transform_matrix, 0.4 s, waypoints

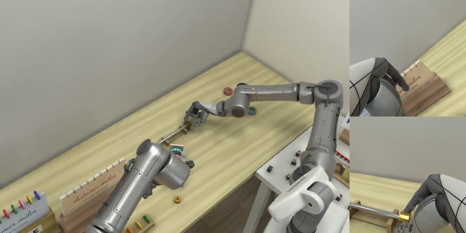R 628 -390 32, 30 50 -81, 95 -25 19, 8, tips 16 33 134, 17 66 136, 7 48 69, -11 45 61. L 517 98 246, 10 8 -99, -98 20 -8, 37, tips 12 -13 134, 16 -85 135, 6 -47 80, -11 -44 72. Base. Camera 68 688 1321, 35 -60 -72, -82 -56 7
right matrix: 0.109 0.948 0.300 0.628 0.828 -0.253 0.500 -0.390 0.550 0.194 -0.812 0.032; gripper: 0.008; thumb: 0.016 0.033 0.134; index: 0.017 0.066 0.136; middle: 0.007 0.048 0.069; ring: -0.011 0.045 0.061
left matrix: -0.194 -0.976 0.101 0.517 -0.976 0.202 0.083 0.098 -0.102 -0.083 -0.991 0.246; gripper: 0.037; thumb: 0.012 -0.013 0.134; index: 0.016 -0.085 0.135; middle: 0.006 -0.047 0.080; ring: -0.011 -0.044 0.072
base: 0.000 0.000 0.000

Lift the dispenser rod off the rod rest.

right matrix: 0.001 0.893 0.451 0.627 0.848 -0.240 0.472 -0.388 0.529 0.382 -0.758 0.041; gripper: 0.000; thumb: 0.020 0.072 0.115; index: 0.026 0.024 0.112; middle: 0.007 0.049 0.067
left matrix: -0.553 -0.746 0.371 0.496 -0.750 0.639 0.168 0.038 -0.362 -0.185 -0.914 0.185; gripper: 0.034; thumb: 0.012 -0.015 0.134; index: 0.016 -0.084 0.135
